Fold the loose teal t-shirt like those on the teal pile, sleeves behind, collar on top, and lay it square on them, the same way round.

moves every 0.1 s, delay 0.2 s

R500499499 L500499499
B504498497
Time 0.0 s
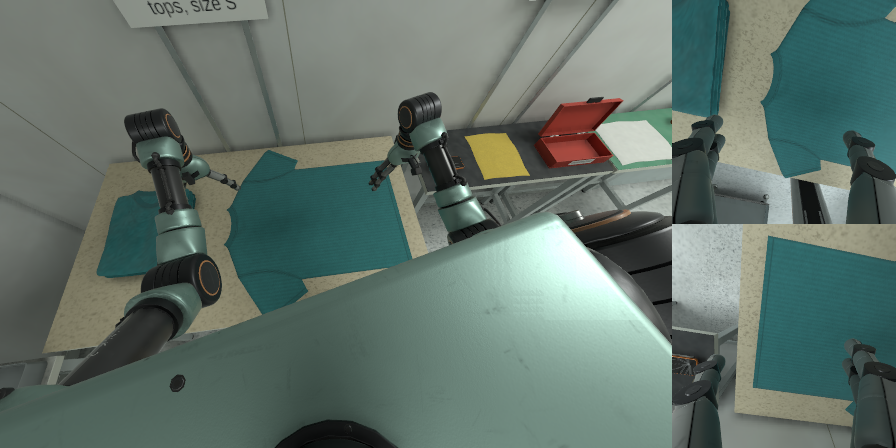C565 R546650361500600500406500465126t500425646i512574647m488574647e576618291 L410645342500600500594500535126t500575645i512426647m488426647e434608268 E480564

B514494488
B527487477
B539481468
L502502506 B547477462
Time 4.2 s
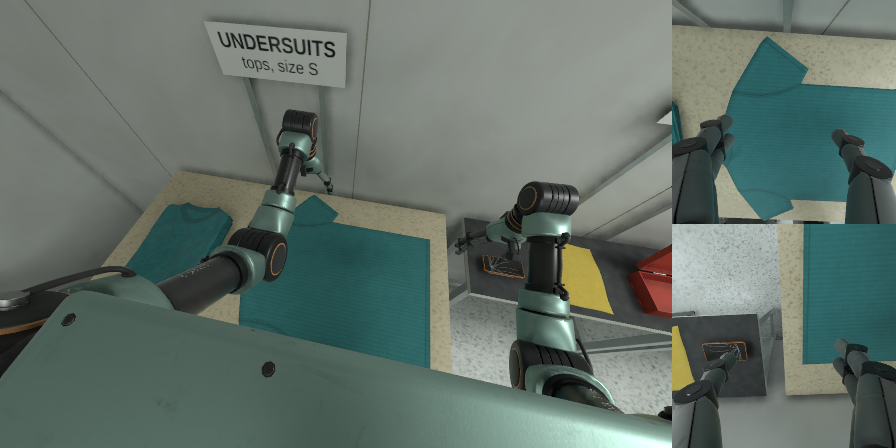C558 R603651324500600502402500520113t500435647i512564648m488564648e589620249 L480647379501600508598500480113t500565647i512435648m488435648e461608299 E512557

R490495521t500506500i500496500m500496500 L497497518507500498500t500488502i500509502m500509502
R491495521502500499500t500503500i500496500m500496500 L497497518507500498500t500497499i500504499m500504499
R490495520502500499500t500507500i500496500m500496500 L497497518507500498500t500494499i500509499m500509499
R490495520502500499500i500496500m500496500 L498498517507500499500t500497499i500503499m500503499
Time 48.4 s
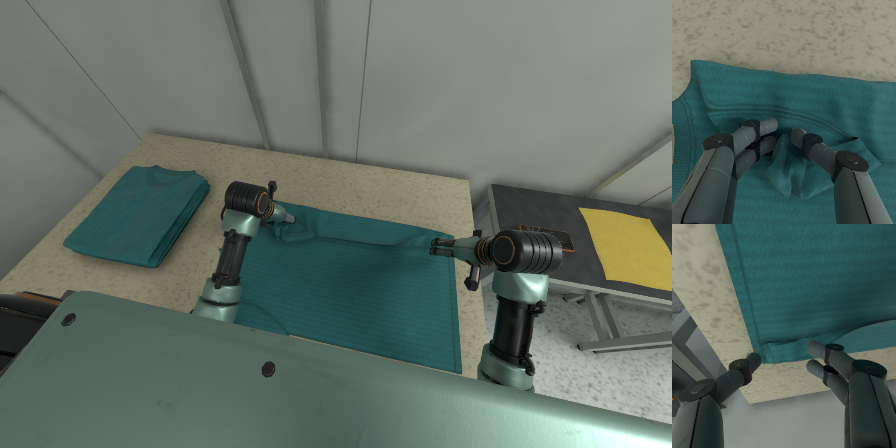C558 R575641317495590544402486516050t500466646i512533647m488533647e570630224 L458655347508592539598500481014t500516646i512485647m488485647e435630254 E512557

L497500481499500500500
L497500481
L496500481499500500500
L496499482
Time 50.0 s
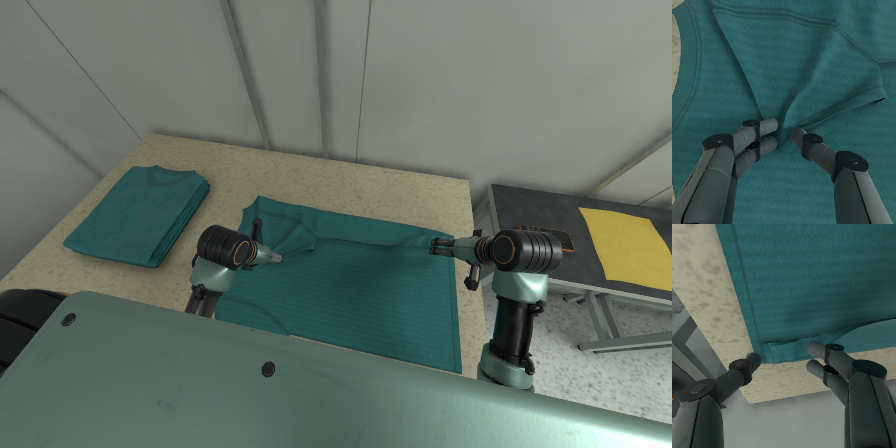C558 R575641317495590544402486516050t500466646i512533647m488533647e570630224 L452655318507594534598500481014t500516646i512485647m488485647e423625227 E512557

L499493493
hold
hold
hold
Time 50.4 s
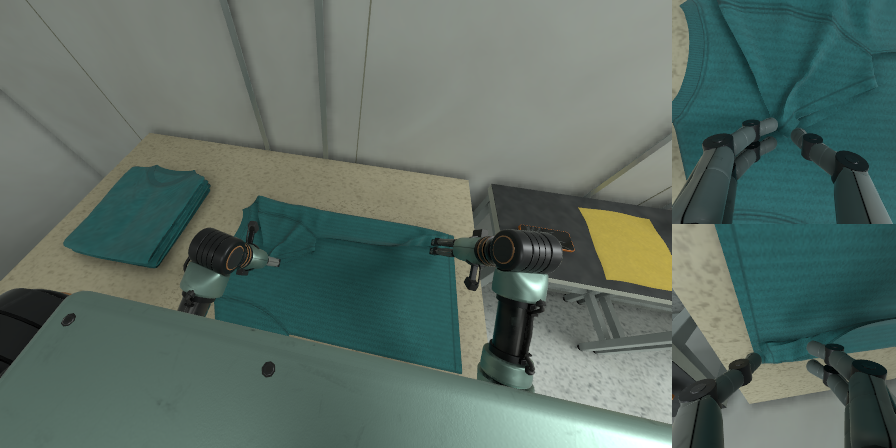C558 R575641317495590544402486516050t500466646i512533647m488533647e570630224 L452652315507594534598500481014t500516646i512485647m488485647e420624226 E512557

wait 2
R500496499 L500496499
R500491499e500492501 L500490499e500492501
R500484499e499484500 L500484499e501484500
R500479499e500479500 L500479499e500479500
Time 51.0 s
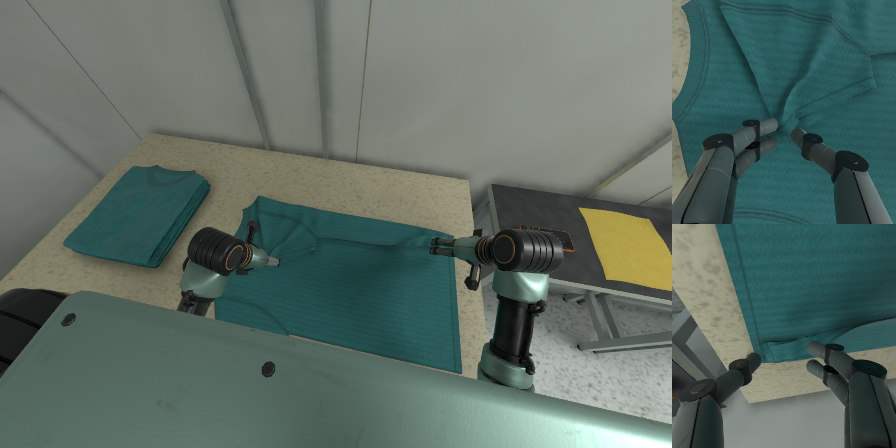C558 R575640317495590544402487516050t500466646i512533647m488533647e570631225 L452651315507594534598500481014t500516646i512485647m488485647e420625226 E512557

R500475499e501479502 L500475499e499479502
R500473499e501478504 L500473499e498479504
R500476499e500479502 L500476499e499479502
R500477499e500479501 L500478499e500479501
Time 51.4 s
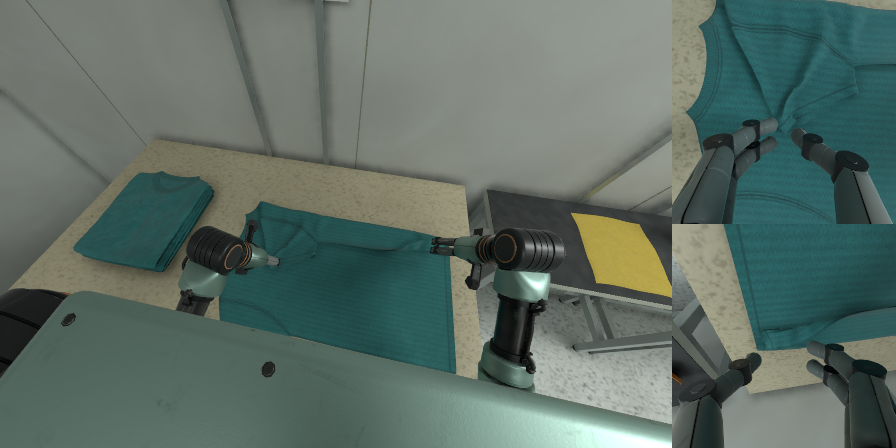C558 R575639317495590544402487516050t500466646i512533647m488533647e570630225 L452650315507594534598500481014t500516646i512485647m488485647e420624227 E512557

R500480499e500479500 L500480499e500479500
R500480499e500480500 L500480499e500480500
R500480499e499480500 L500480499e500480500
R500479499e500480500 L500480499e500480500
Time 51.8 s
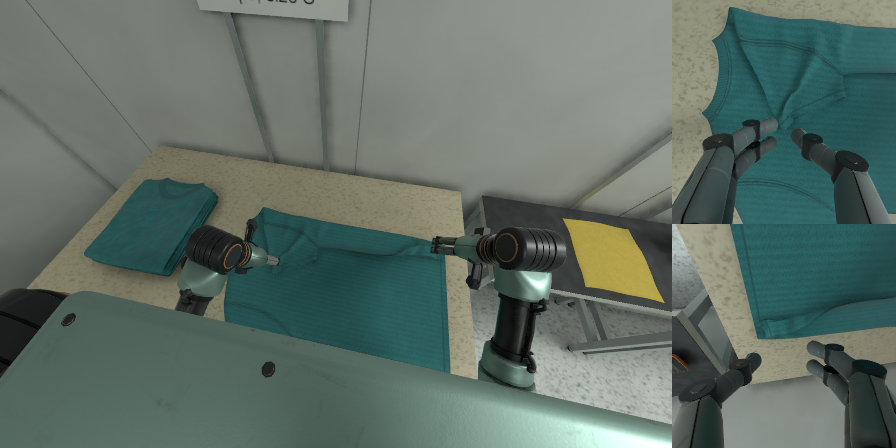C558 R575639317495590544402487516050t500466646i512533647m488533647e570631226 L452650315507594534598500481014t500516646i512485647m488485647e420625227 E512557

R500479499e500479500 L500479499e500479500
R500479499e500479500 L500479499e500479500
R500479499e499479500 L500479499e500479500
R500479499e499479500 L500479499e500479500
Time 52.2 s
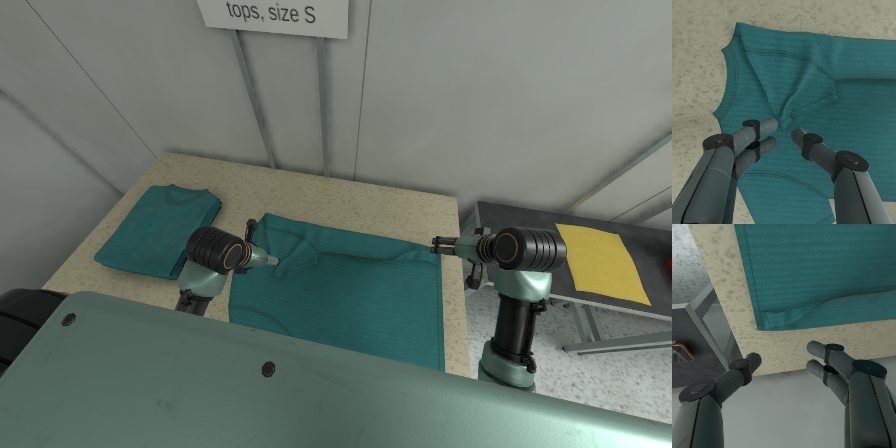C558 R575639317495590544402487516050t500466646i512533647m488533647e570630225 L452650315507594534598500481014t500516646i512485647m488485647e420624227 E512557

R500479499e500479500 L500479499e500479500
R500479499e500479500 L500479499e500479500
R500479499e499479499 L500480499e501479499
R500483499e498479497 L500483499e502479497
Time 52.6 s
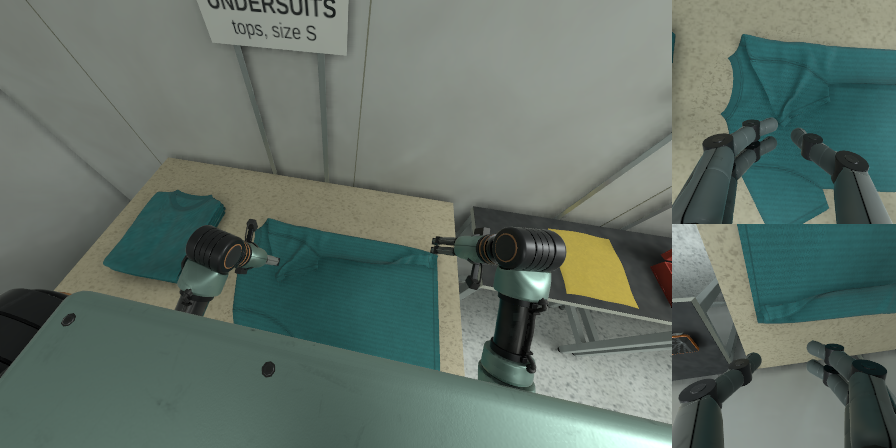C558 R575639317495590544402487516050t500466646i512533647m488533647e570631225 L452650315507594534598500481014t500516646i512485647m488485647e420625227 E512557

R500490498e498485496 L500489499e502484497
R500496498
hold
hold
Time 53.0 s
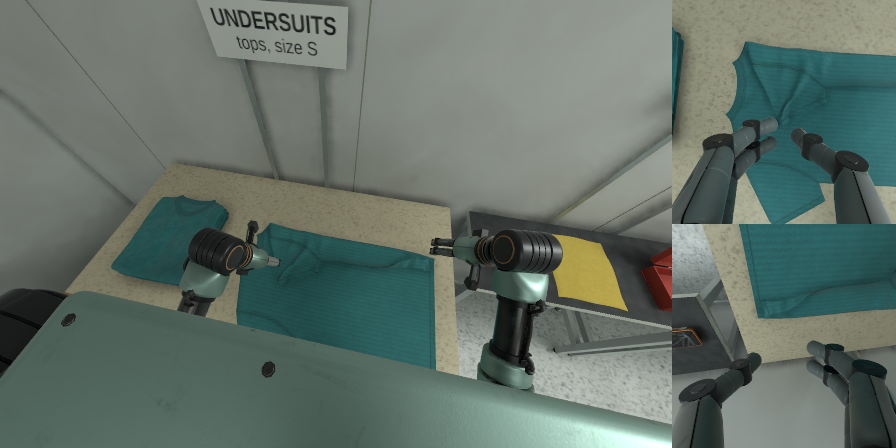C558 R575641317495590544402487516050t500466646i512533647m488533647e570630224 L452652315507594534598500481014t500516646i512485647m488485647e421624226 E512557

hold
hold
R499500497 L499500496t500501500i500499500m500499500
R498503494499500500500 L499502493t500503500i500497500m500497500
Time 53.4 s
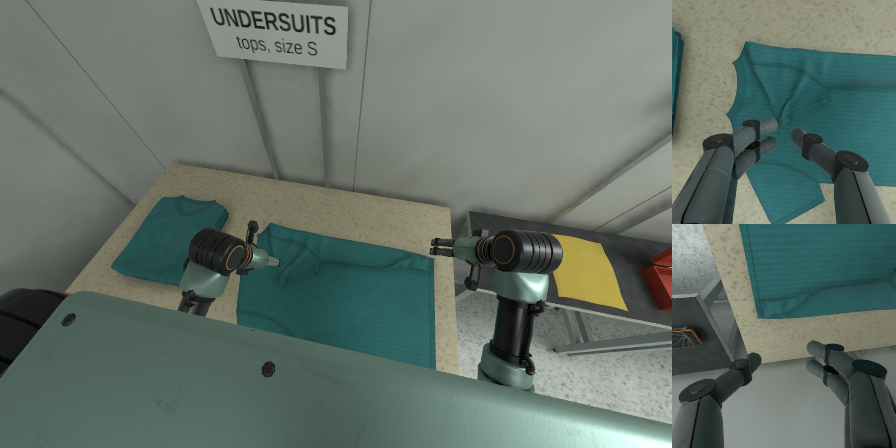C558 R575641317495590544402486516050t500466646i512533647m488533647e570630224 L452652315507594534598500481014t500516646i512485647m488485647e421624226 E512557

R497506489498500500500 L498505489499500500500
R497509486498500500500 L497507486498500501500t500503500i500497500m500497500
R496513481497500500500 L497509482498500501500
R496516478497500499500 L497511478498500501500t500503500i500497500m500497500
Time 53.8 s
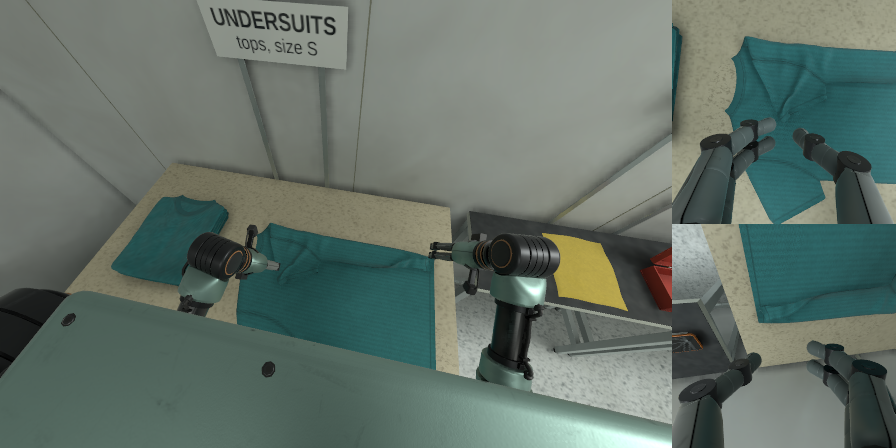C558 R574644313495591542402487517050t500466646i512533647m488533647e568630220 L451655310506595532598500481020t500519646i512482647m488482647e420623222 E512557

R495518475496500499500 L496514474497500501500
R494519473495500499500 L495516473497500501500t500503500i500497500m500497500
R494520473495500500500 L495516472497500501500
R494522472495500500500 L495516472497500501500t500503500i500497500m500497500
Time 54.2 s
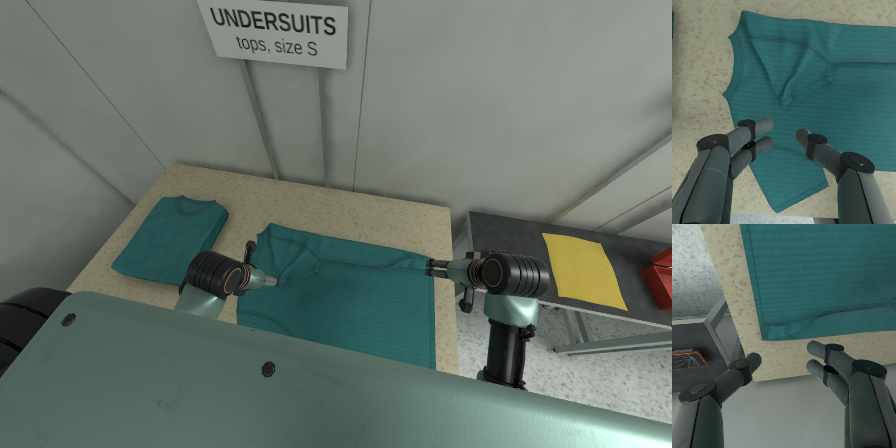C558 R572653302496593536402489517050t500466646i512533647m488533647e563629211 L449661300505596528598501481026t500522646i512479647m488479647e420618211 E512557

R494522472496500499500 L496516472497500501500
R494521472496500499500 L496516472497500501500t500503500i500497500m500497500
R494521473495500499500 L495517472497500501500
R494521473495500499500 L495516472497500501500t500502500i500497500m500497500
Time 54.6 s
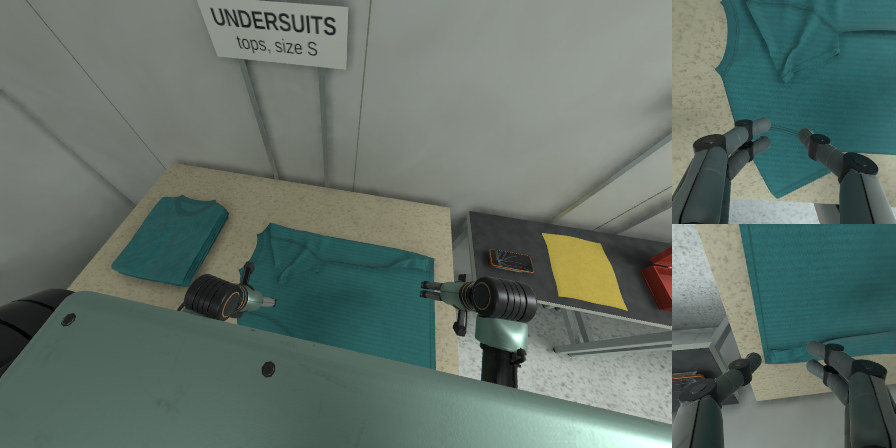C558 R569662291497595530402491518050t500466646i512533647m488533647e558627199 L447668288503597524598501481031t500525646i512476647m488476647e421611200 E512557

R494522473495500500500 L496516473496500501500t500502500
R494522473495500500500 L496516473496500501500t500503500i500497500m500497500
R495521474495500499500 L495516473497500501500
R494521474495500499500 L495516473497500501500t500503500i500497500m500497500
